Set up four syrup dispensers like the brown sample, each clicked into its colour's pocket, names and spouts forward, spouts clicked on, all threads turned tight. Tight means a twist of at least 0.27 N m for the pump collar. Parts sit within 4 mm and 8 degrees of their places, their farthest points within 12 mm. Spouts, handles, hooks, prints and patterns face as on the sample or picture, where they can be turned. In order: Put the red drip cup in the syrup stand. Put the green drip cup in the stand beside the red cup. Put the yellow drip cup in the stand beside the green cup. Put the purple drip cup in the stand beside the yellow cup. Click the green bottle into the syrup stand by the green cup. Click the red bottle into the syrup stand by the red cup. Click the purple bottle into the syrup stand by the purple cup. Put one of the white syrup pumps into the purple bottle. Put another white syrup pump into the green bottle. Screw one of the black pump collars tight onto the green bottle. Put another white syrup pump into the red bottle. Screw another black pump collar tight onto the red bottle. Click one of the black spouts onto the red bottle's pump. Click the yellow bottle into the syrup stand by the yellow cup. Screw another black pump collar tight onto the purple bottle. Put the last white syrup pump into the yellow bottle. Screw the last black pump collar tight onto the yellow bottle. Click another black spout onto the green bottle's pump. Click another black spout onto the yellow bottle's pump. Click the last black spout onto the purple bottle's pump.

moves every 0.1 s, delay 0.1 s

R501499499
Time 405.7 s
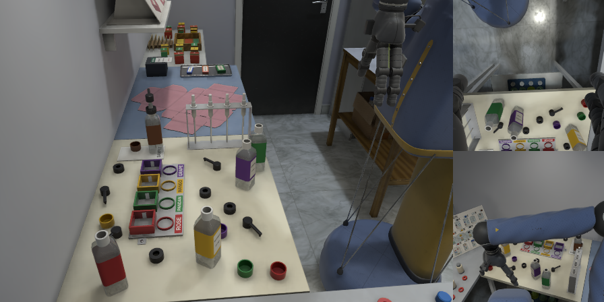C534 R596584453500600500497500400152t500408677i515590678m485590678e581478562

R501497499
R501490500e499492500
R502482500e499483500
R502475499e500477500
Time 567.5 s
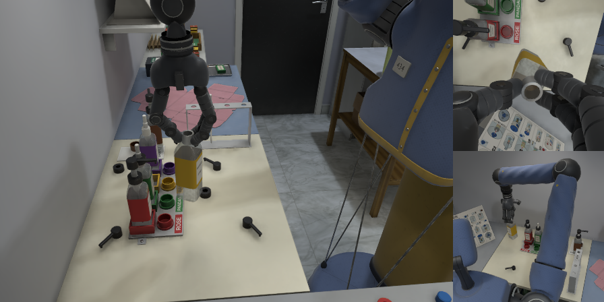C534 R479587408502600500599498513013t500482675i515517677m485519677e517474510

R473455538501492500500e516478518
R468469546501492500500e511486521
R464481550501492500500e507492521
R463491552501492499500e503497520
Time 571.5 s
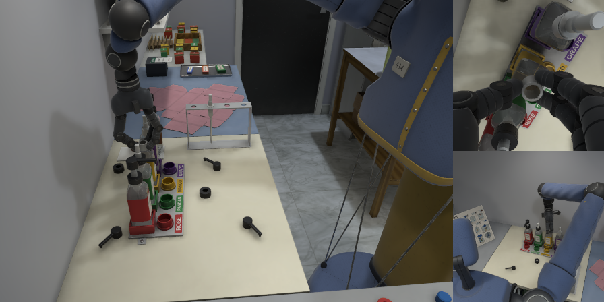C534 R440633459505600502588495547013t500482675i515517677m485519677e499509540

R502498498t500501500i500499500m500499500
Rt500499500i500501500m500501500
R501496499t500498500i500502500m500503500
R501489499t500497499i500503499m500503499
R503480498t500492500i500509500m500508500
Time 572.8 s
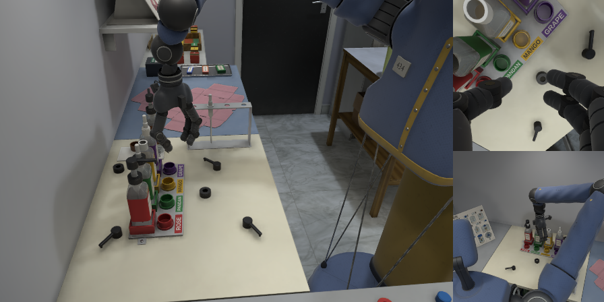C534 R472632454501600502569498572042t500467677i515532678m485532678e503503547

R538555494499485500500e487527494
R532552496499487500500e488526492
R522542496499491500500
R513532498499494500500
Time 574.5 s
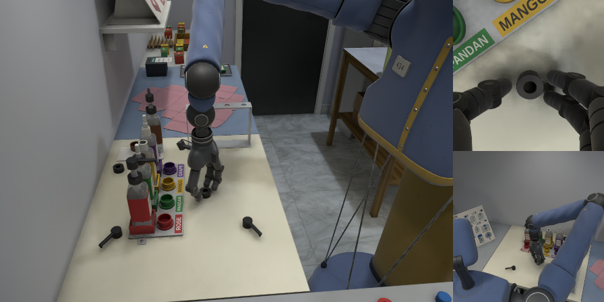C534 R486671452500600502552498585043t500467676i515532678m485532678e494526542

hold
hold
hold
R501499499t500508500i500491500m500492500
R501500499t500512500i500488500m500488500
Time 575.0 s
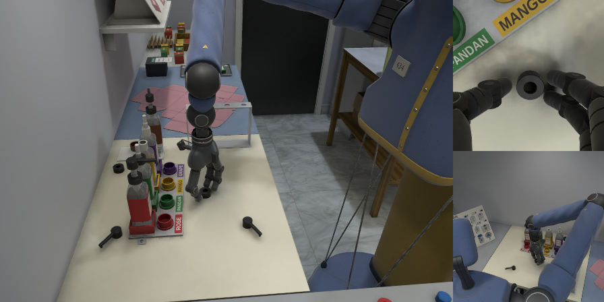C534 R486671452500600502552499585039t500469676i515530678m485530678e494526542

Rt500512500i500488500m500488500
Rt500502499i500498499m500499499
Rt500505497i500497498m500497498
R501498500t500509496i500494497m500494497
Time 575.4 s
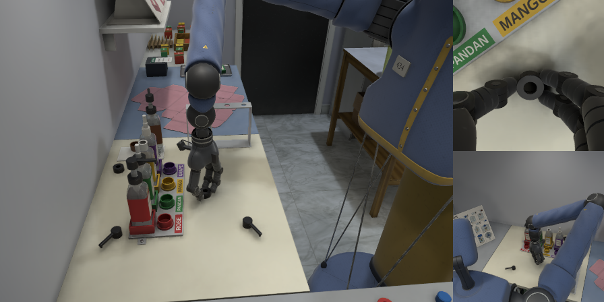C534 R486671452500600502552499585028t500474676i515524678m485525678e494526542

R500489500500499500500
R499478500500497500500i500493498m500493498
R495463503500493500500
R489452507500487500500m500493498e512469514
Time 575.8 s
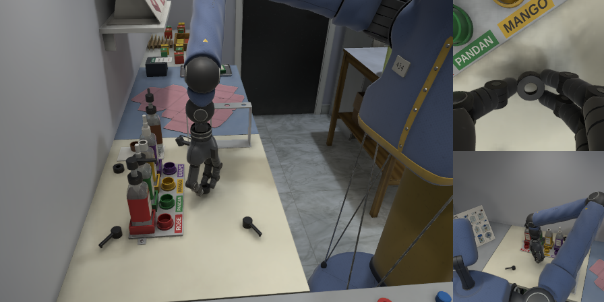C534 R484663453500600501548499588026t500475676i515524678m485524678e496521544

R482444511500482500500e516463517
R478441513500478500500e518462517
R473440515500475500500e517469521
R470442517500473500500e513482523
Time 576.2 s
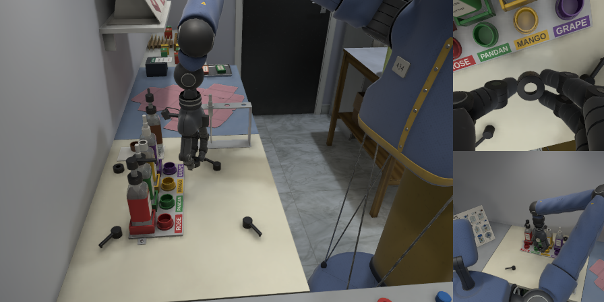C534 R475639459499600501519500598026t500475676i515524678m485524678e504505552

R468446520501473500500e513483520
R466447521501473500500e514478512
R464449522501474500500e515475506
R461453522501475500500e514476503
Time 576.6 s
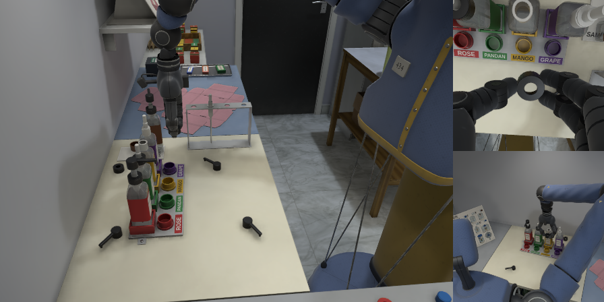C534 R460617468499600500480499598026t500475676i515524678m485524678e510495559

R456467526501477501500e508485500
R454483527501481501500e502494497
R464501523501487501500
R477512514501493501500
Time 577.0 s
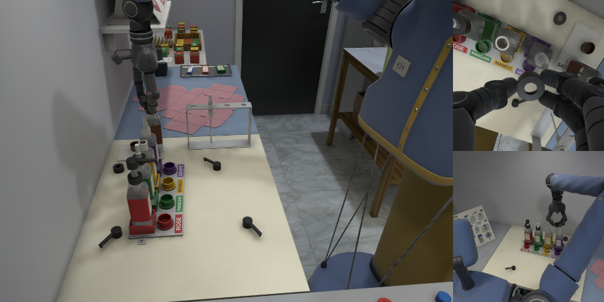C534 R443609479499600501455499589026t500475676i515524678m485524678e512491559

R491511506
hold
R502498499500500501500
hold
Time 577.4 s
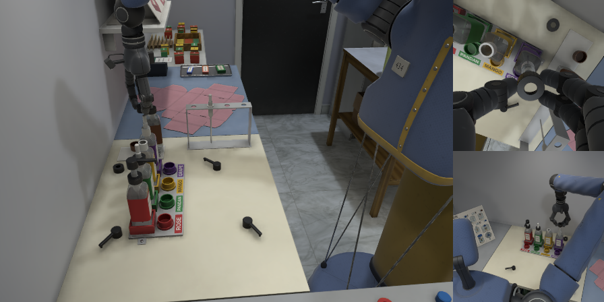C534 R440612480499600501452499588026t500475676i515524678m485524678e511493559

R502501499
R501510498
R501519497501500500500e489520497
R501525497e486529501
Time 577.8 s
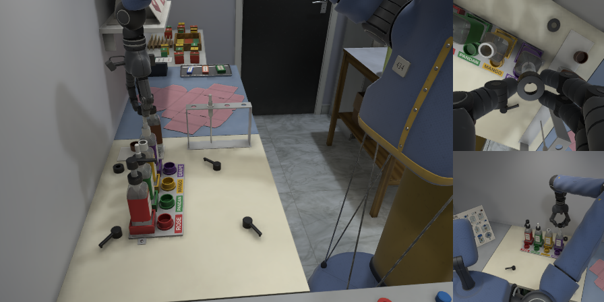C534 R440616480499600501452498588026t500475676i515524678m485524678e510496559

R501527498e487528502
R501521499
R502514499
R503509499
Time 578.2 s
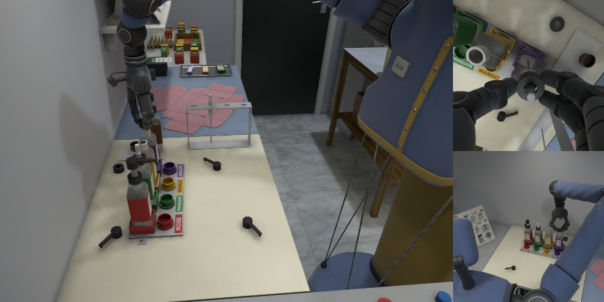C534 R440626480499600502452498588026t500475676i515524678m485524678e506503559

R502506499
R501503500
hold
hold
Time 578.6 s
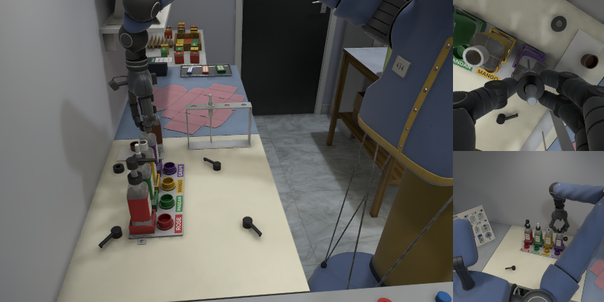C534 R440627480499600502452498588026t500475676i515523678m485524677e506504559

hold
R501498499500512500500
R501499499500525500500
R500499499500538500500
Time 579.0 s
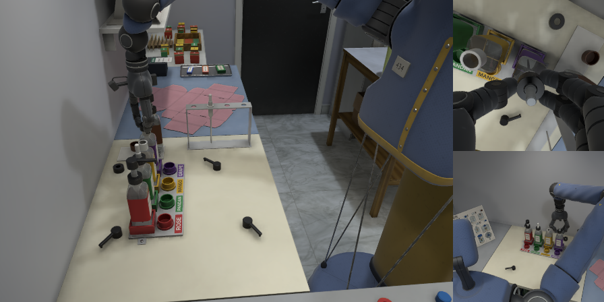C534 R440628480499600502468498595026t500475676i515523677m485524678e505506560

R500499499500546500500e495514503
R500499499500550500500
R500499499500552500500
R500499500500552500500e495516503
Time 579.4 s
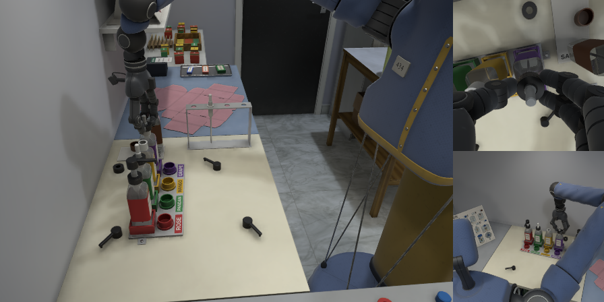C534 R439628480500600502536498593026t500476676i515523677m485524678e503512562

R501499500500552500500
R501499500500551500500
R501500500500550500500e496515503
R502500500500550500500
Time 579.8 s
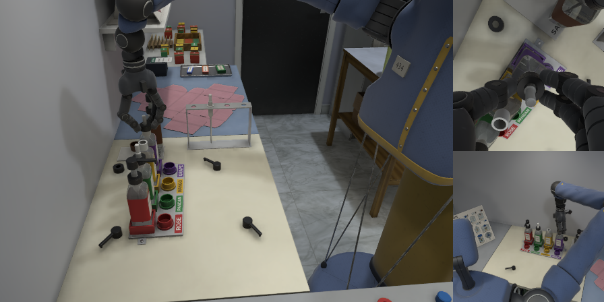C534 R439628480502600501590498544026t500476676i515523677m485524678e502517564

R502499500500552500500
R502500500500551500500e497515505
R502500500500551500500
R502499500500549500500
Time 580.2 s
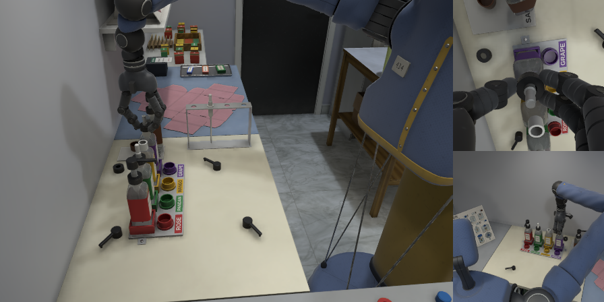C534 R439628481502600500596498471026t500475676i515523677m485524678e502522567

R503500500500549500500e498513504
R503500500500549500500
R503500499500549500500
R503500499500548500500e499511504
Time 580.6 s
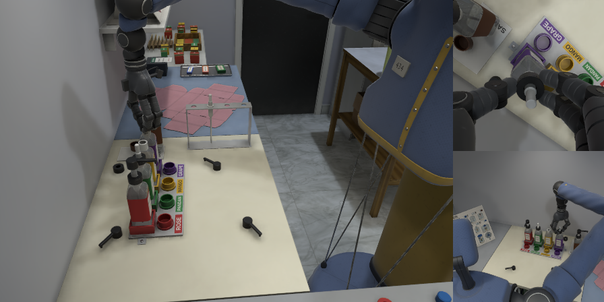C534 R439628481501600498554498416026t500475676i515523677m485524678e501527569

R503500499500546500500e500502501
R503500499500545500500e501494499
R503499499500547500500
R503500498500548500500
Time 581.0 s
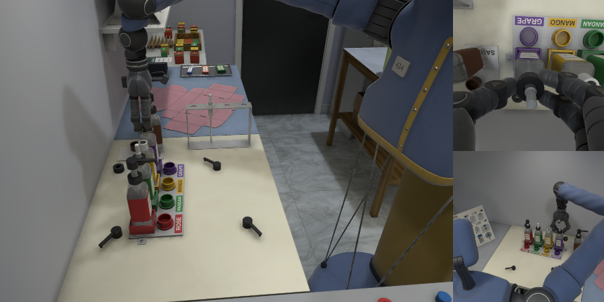C534 R440628481500600498489498401026t500475676i515522677m485524677e502526570

R503500498500547500500e498510501
R502500498500546500500e499501498
R502500498500546500500e500494496
R503500498500547500500
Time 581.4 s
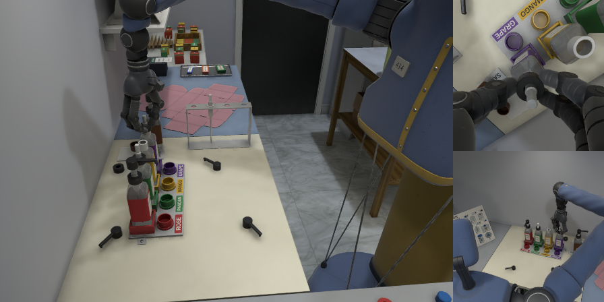C534 R440628481499600498428498430026t500475676i515522677m485524677e502527570

R502500498500547500500e498506499
R502500498500542500500e499499497
R502499498500534500500e501486493
R502499498500521500500e501487493
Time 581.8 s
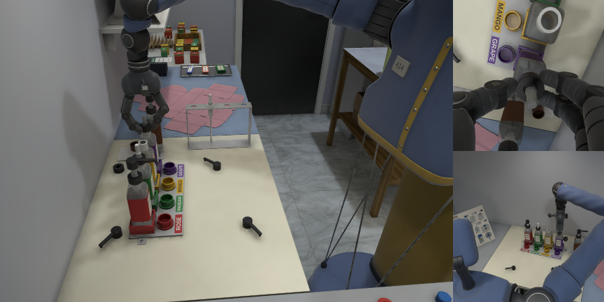C534 R440628480498600499402498483026t500475676i515523677m485524677e502524569

hold
hold
hold
Rt500506499i500497500m500495499e499498497
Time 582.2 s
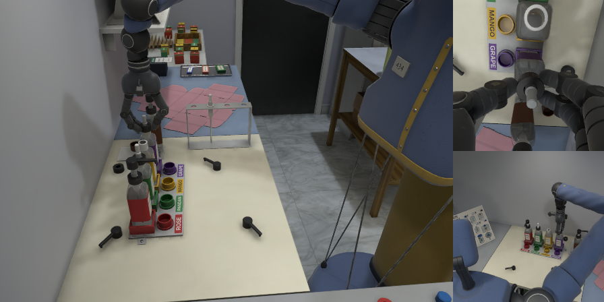C534 R440628480498600499401498490026t500475676i515523677m485524678e503523569

R502499499500498500500t500501500i500499500m500499500
R502499499500493500500t500499500i500501500m500501500e500495497
R501499500500484500500t500497500i500502500m500502500
R501498500500470500500t500496500i500503500m500503500
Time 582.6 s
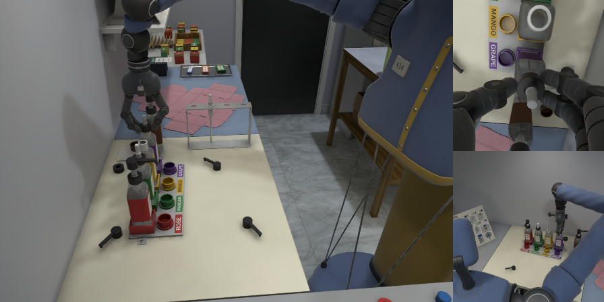C534 R440628480498600499402498479029t500473676i515524678m485526678e503520568

R502499501500457500500e502494499
R501498501499450500500t500499500
R501497501499449500500t500499500i500502500e502491497
R500497500499451500500i500502500
